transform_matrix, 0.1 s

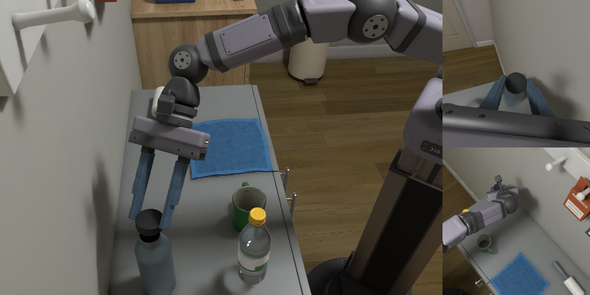R 602 -392 219, 67 17 -72, 25 -97 1, 48. Camera 885 -46 801, -59 -41 -69, -57 82 0
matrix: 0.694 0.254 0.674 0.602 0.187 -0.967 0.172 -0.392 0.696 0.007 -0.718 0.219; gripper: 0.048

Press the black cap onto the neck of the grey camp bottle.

matrix: 0.641 0.253 0.724 0.600 0.174 -0.967 0.185 -0.394 0.747 0.007 -0.664 0.208; gripper: 0.034
